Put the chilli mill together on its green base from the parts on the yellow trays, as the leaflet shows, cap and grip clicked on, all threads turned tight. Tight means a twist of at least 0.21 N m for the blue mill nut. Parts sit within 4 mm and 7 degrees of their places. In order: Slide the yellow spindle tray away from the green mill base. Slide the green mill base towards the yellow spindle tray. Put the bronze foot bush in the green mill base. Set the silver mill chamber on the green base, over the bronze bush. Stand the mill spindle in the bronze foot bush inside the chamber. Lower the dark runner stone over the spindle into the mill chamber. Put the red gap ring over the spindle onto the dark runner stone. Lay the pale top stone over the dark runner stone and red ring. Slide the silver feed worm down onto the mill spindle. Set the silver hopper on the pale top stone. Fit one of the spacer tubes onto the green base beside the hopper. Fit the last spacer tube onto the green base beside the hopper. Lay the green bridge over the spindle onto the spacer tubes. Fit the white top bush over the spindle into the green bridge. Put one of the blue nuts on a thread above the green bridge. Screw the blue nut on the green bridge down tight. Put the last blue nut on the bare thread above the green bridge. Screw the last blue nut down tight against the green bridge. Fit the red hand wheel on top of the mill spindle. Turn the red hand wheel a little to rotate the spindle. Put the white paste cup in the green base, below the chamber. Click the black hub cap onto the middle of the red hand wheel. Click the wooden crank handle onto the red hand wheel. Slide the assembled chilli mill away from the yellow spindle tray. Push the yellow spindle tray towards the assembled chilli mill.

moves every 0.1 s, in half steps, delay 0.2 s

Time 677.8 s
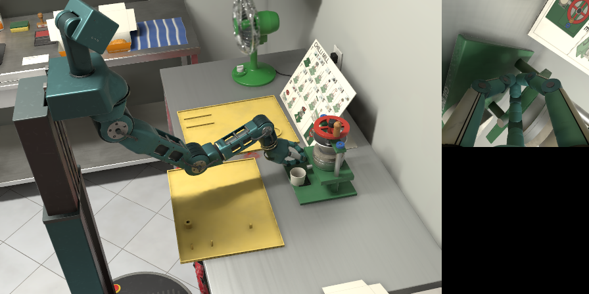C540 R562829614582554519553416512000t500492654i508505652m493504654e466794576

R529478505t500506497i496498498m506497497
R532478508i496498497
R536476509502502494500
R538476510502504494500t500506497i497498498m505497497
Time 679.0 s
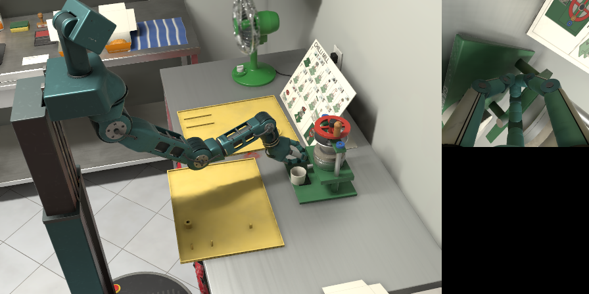C540 R564829615582555514554417510000t500492653i506504651m495503652e469790579

R551472510502506494500i500500499m502499498
R551472510502506494500t500504498
R551472510502506494500i501500500
R549472509502506494500m501499499
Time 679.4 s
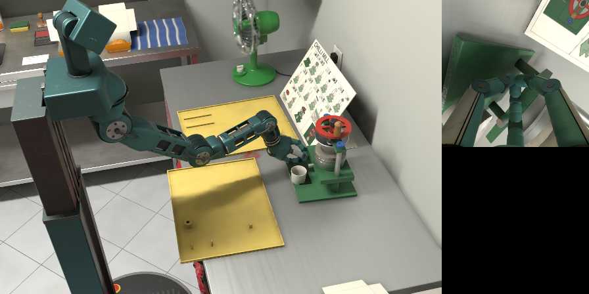C540 R566829616583555511555417508000t500492653i506503650m495503651e471787581

R549472509i502501500
R548472508502504494500m500500499
R507506501500500500500
Rt500502498i503502501m499501500
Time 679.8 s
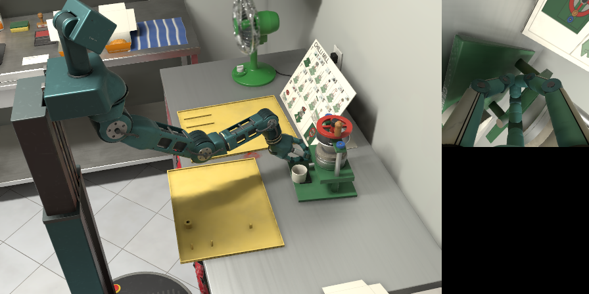C540 R567829617583555508555417507000t500492653i506504649m495503651e472785582

Rt500499499i504502502m496502501
Rt500495499i505503502m494504501
R506496499t500495500i505503503m493504502
Rt500496500i507504503m491505502
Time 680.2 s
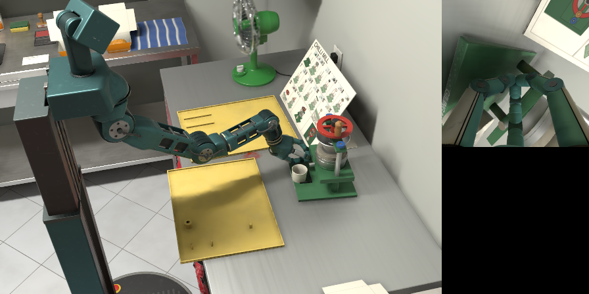C540 R567831617583555508555417507001t500491652i508505650m493504651e471786582

R496492499t500501501i503502502m496502503
R477486497t500502500i501501501m497502502
R459484493t500503500
R446488490t500503500i498499500m502499500
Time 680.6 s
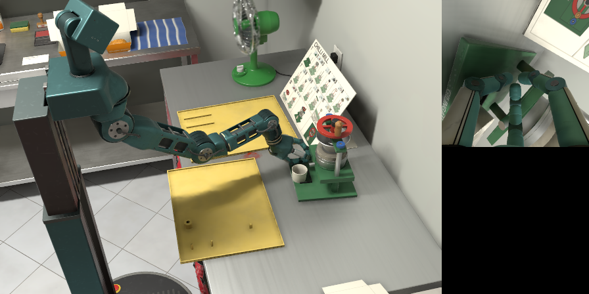C540 R566830617583555508555417507010t500488652i513507652m489507652e469788581

R436490484500498500500t500503500i497499500m503498500
R424496477t500504500i497498500m503498500
R419502463500496503500t500504500i497498500m504498500
R422504450i497498500m504498500
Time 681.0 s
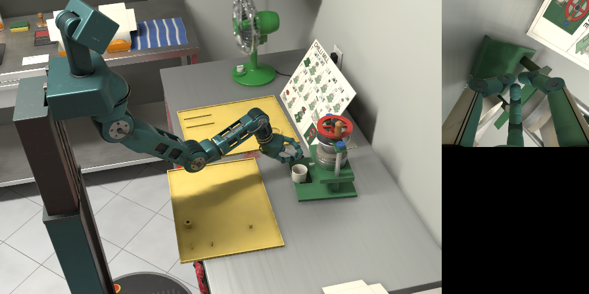C540 R555827615583555509555417507005t500491652i511506652m490506653e460798578

R432506435500496500500i496498500m504497500
R444508423500496500500i496498500m504498499
R451508417500496500500i497498499m502499498
R454508417500496500500t500505498i495497497m507496496
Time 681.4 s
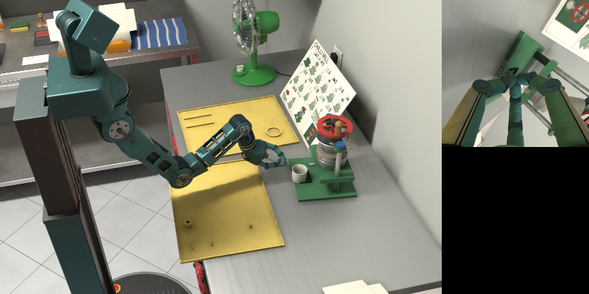C540 R539828604582556512555417508001t500493653i509505653m492504654e447808568

R454508417500496500500t500506497
R456508415
R459510423500498500500
R466512437499498502500t500505498
